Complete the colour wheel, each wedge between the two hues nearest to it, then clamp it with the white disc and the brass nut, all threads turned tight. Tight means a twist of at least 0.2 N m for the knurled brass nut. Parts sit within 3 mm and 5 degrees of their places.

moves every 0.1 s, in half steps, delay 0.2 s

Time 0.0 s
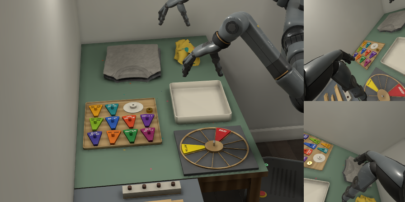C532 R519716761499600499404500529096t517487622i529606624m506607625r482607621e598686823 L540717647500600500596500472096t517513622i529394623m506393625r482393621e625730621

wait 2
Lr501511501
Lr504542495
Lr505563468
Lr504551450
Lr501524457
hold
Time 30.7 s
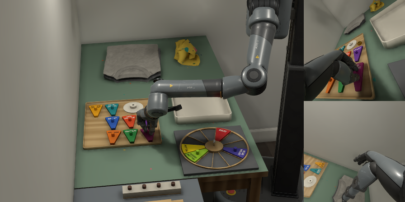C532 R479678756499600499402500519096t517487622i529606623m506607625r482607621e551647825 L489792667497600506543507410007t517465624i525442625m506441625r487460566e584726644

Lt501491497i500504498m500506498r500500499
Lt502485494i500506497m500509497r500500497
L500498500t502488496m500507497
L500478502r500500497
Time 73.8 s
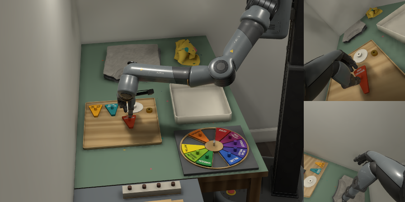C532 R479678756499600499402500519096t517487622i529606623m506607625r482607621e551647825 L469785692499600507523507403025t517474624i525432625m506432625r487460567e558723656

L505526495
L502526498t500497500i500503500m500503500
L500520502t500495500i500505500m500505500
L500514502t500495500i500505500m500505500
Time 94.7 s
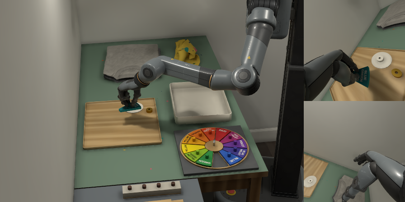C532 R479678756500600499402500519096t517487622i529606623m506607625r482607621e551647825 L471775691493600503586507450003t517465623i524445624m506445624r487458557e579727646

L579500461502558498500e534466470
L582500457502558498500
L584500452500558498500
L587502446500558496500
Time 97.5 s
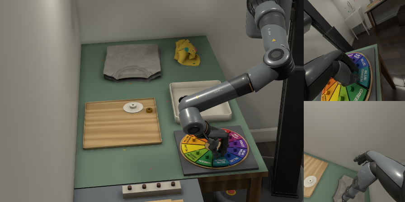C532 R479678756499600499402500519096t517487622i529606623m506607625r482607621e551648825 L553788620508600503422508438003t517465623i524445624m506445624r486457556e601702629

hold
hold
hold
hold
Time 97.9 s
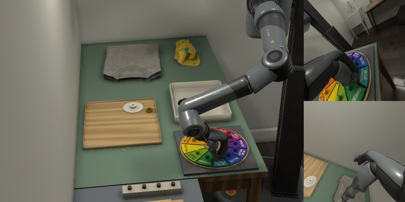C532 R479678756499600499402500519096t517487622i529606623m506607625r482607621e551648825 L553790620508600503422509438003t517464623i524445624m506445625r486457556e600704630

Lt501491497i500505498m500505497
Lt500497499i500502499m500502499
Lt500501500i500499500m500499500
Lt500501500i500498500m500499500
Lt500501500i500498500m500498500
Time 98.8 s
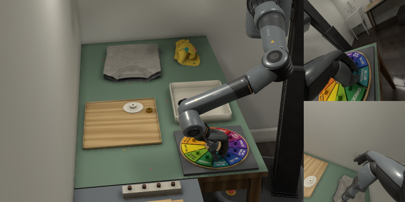C532 R479678756499600499402500519096t517487622i529606623m506607625r482607621e551648825 L553790620508600503422509438009t517467623i525442624m506442625r486457556e600704630

Lt500504501r500502506
L500496500t500507501i500496500m500497500r500501505
L500476502t500514500i501490500m500491500r500500504
L495454507i501489500m500490500e503456488
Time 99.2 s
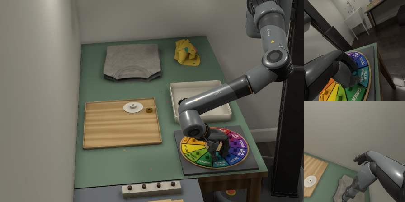C532 R479678756499600499402500519096t517487622i529606623m506607625r482607621e551648825 L553790620508600503422509438020t517472623i525437624m506436625r487460563e600704630

L478444530498496502500t500505500m500492500e494442485
L457446557498490504500t500499500e489460491
L440456583497486506500e484490498
L428468598497482506500e473510503
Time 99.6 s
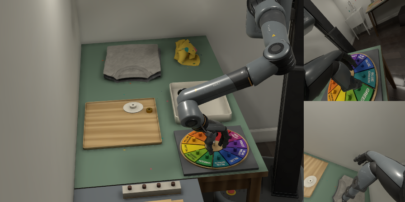C532 R479678756499600499402500519096t517487622i529606623m506607625r482607621e551647825 L550781624507600502423507436042t517484624i526425624m506425625r487460566e601696628

L421482605497480506500e465520506
L421490603499480506500
L419496603499482506500
L417498603499482506500
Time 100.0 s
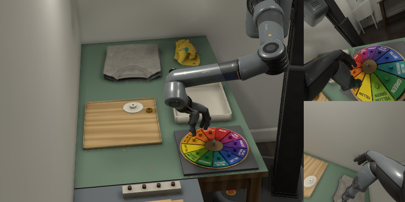C532 R479678756499600499402500519096t517487622i529606623m506607625r482607621e551648825 L534775645503600500432502427041t517482624i526425624m506424625r487460567e596696628

L415500603500480504500
L415500601500480502500
L414500600500482502500
L414500600502482502500
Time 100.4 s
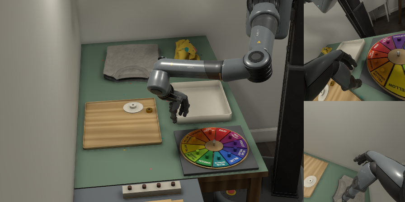C532 R479678756499600499402500519096t517487622i529606623m506607625r482607621e551648825 L516775667501600499443500418041t517482624i526425624m506424625r487460567e584706632

L415502601502482502500
L415502601500482502500
L415504601500482502500
L415510601500482502500
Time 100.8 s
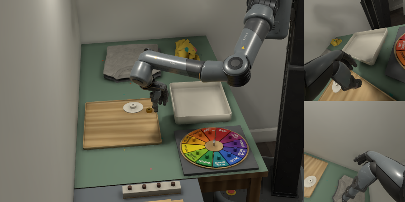C532 R479678756499600499402500519096t517487622i529606623m506607625r482607621e551648825 L498775688500600500455500411041t517482624i526425624m506424625r487460567e569715642

L417516603500484502500
L422522599500486502500
L436532583500488502500
L452540563500490502500
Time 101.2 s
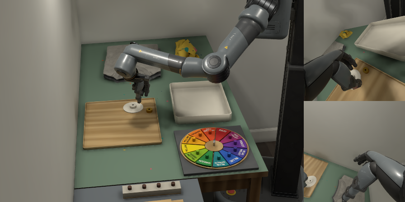C532 R479678756499600499402500519096t517487622i529606623m506607625r482607621e551648825 L480777710501600500466500406041t517482624i526425624m506424625r487460567e552720658

L474544533
L491540509
L500526496
hold
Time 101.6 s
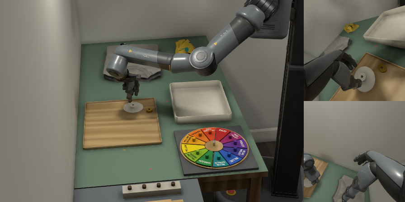C532 R479678756499600499402500519096t517487622i529606623m506607625r482607621e551648825 L471784721501600499471500404041t517482624i526425624m506424625r487460567e543721674

L502502498
hold
hold
L504508497
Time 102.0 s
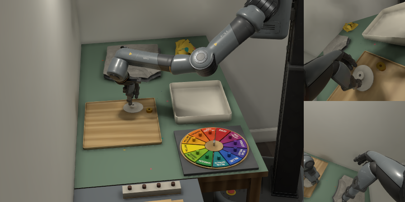C532 R479678756499600499402500519096t517487622i529606623m506607625r482607621e551648825 L471787721500600500471500404041t517482624i526425624m506424625r487460567e543722675

L507518495
L507524495
L502524498t500497500i500502500m500503500
L500520500t500494500i500504500m500505500
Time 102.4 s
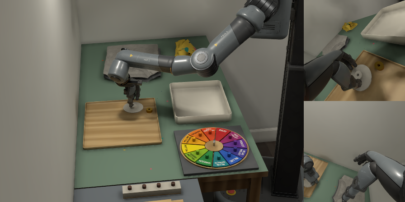C532 R479678756499600499402500519096t517487622i529606623m506607625r482607621e551648825 L472789720500600500471500404041t517482624i526425624m506424625r487460567e544723674

L500514502m500505500
Lt500496500i500504500m500505500
Lt500496500i500504500m500505500
Li500504500m500505500
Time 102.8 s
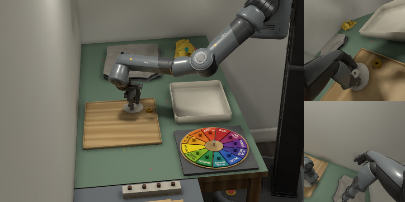C532 R479678756499600499402500519096t517487622i529606623m506607625r482607621e551648825 L472794720500600500471500404031t517477624i526429624m506429625r487460567e544723676

Lt500496500i500504500m500505500
Lt500501500i500504500m500500499
Li500504501m500499500
Li500504501
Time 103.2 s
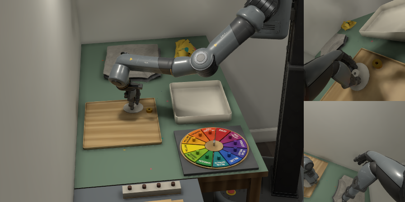C532 R479678756499600499402500519096t517487622i529606623m506607625r482607621e551648825 L472794720500600500471500404025t517475624i525433624m506433625r487460567e544723676

L500500500t500495499i500501499m500502499
L500496500t501488497i500502498m500505498r500500497
L500476500
L502454496500498500500t501490498i500504499m500505499r500500497
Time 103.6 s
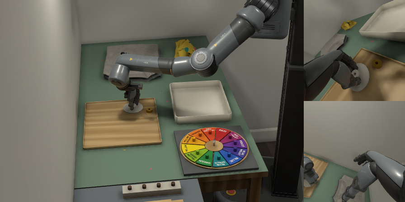C532 R479678756499600499402500519096t517487622i529606623m506607625r482607621e551648825 L472794720500600500471499404024t517475624i525435625m506433624r487460566e544723676

L517440478502496500500t501490498i500506499m500506498r500500497
L536438454502494500500t501488497i499507498m500507497r500500497
L559450428500492498500t501487497r500500497
L575464412500490498500t501485496i499507498m500508498r500500497
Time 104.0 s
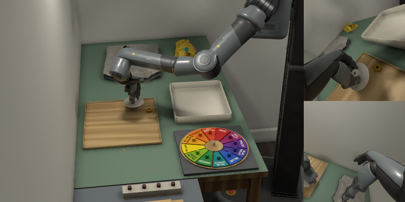C532 R479678756500600499402500519096t517487622i529606623m506607625r482607621e551648825 L473785718500600500472500404022t517473623i525435624m506433624r487460563e546723670

L584474405500488498500t501483496i499508498m500508498
L588480406500486498500t502482495m500509497r500499498
L589488410500486498500r500499498
L591492410500484498500i499509497
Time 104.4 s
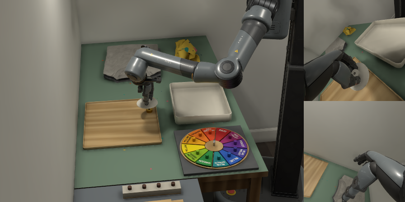C532 R479678756500600499402500519096t517487622i529606623m506607625r482607621e551648825 L488777701500600500480500402021t517473623i525435624m506434624r487460559e563721650

L595496411500484500500
L597498413500482500500r500499499
L597500415500482498500
L597502417500482498500
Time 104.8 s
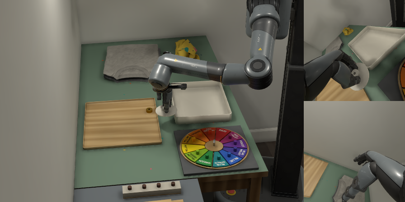C532 R479678756500600499402500519096t517487622i529606623m506607625r482607621e551648825 L510774679499600500493500400021t517472623i525436624m506434624r487459557e586715636

L597502417500480498500
L597502413500480498500
L595504411500478498500
L589506412500478498500
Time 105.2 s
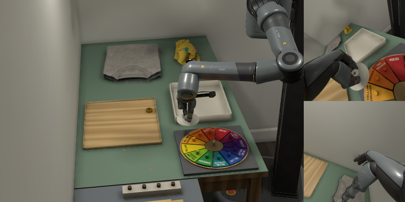C532 R479678756500600499402500519096t517487622i529606623m506607625r482607621e551648825 L531774661499600500507500400021t517472623i525436624m506434624r486458556e612707631

L578512423498482498500
L560518439498488498500
L532526466500494498500
L509532489t501488497i500506498m500507497r500499500
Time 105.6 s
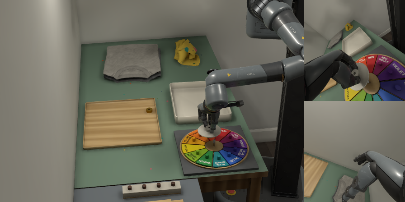C532 R479678756499600499402500519096t517487622i529606623m506607625r482607621e551648825 L549776644499600500521500402021t517472623i525436624m506434624r486458556e632703636

L500524500
L500508502498500500500m500507498
L500500500t502488497
hold
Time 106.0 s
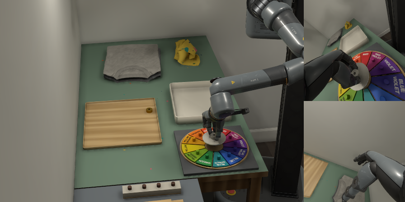C532 R479678756500600499402500519096t517487622i529606623m506607625r482607621e551648825 L551781641500600500523500403022t517473623i525436624m506434624r486457556e634705637

hold
L502502500500500504500
L502504498497500508500
L504506500
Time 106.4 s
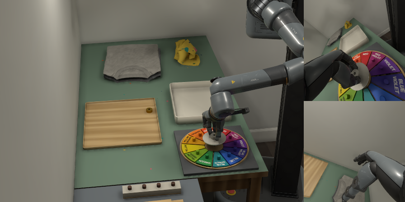C532 R479678756499600499402500519096t517487622i529606623m506607625r482607621e551648825 L551781641500600500523500403022t517473623i525435624m506434624r486457556e634705637

L502508502
L500510500
L498514500
L500520500
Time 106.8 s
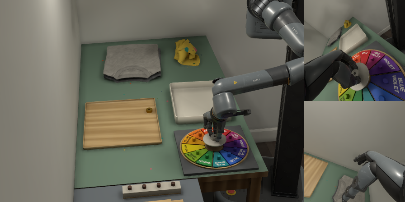C532 R479678756499600499402500519096t517487622i529606623m506607625r482607621e551648825 L552782641497600498523499403022t518473623i525435624m506434624r486457556e636705639

L502522500
L500520500
L500518500
L500512500
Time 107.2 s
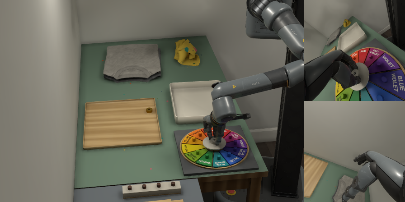C532 R479678756499600499402500519096t517487622i529606623m506607625r482607621e551648825 L552787641497600498523499403022t518473623i525435624m506434624r486457556e635707639

L500510500
hold
hold
Lt500490498i500505499m500505498
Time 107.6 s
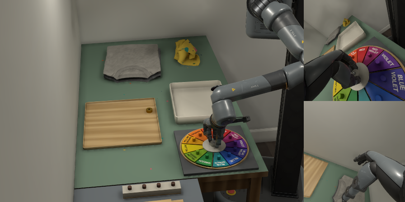C532 R479678756499600499402500519096t517487622i529606623m506607625r482607621e551648825 L551790641497600499523499403022t518473623i525435624m506434624r486457556e634708639

Lt500497499i500502499m500502499
Lt500501500i500499500m500499500
Lt500501500m500499500
Lt500501500i500498500m500498500
Lt500502500i500497500m500498500
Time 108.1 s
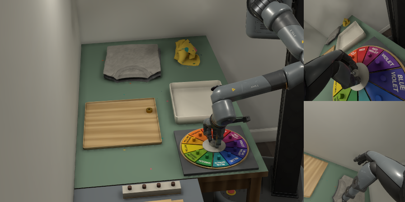C532 R479678756499600499402500519096t517487622i529606623m506607625r482607621e551648825 L551790641497600498523499403024t517475623i525435624m506433624r486457556e634709639

Lt500505500i501495500m500495500r500501502
Lt500505500i500495500r500501505
Lt500505500i500495501r500501505
Lt500502500i500496501r500501505
L500496500i500495501m500499500r500501505
